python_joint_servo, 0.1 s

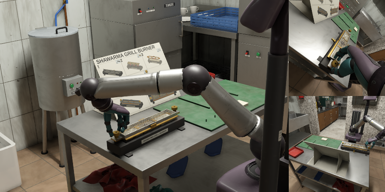R joints -56 45 -19 53 -19 101 118, 502 325 93, 0 0 -100, 20 -98 0, 34, tips 15 22 125, 24 71 125, 6 71 126, -10 40 67, -22 39 60. Torso joints 478. Base. Camera -659 1035 751, 75 -55 -36, -60 -80 -5
arm.servo_j([-0.973, 0.784, -0.328, 0.931, -0.336, 1.768, 2.053])
arm.gripper.move(0.034)
arm.move_thumb(0.015, 0.022, 0.125)
arm.move_index(0.024, 0.071, 0.125)
arm.move_middle(0.006, 0.071, 0.126)
arm.move_ring(-0.010, 0.040, 0.067)
arm.move_little(-0.022, 0.039, 0.060)
torso.move(0.478)
base.move(0.000, 0.000, 0.000)

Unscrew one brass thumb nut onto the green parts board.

arm.servo_j([-0.974, 0.791, -0.327, 0.944, -0.333, 1.750, 2.063])
arm.move_little(-0.021, 0.039, 0.060)
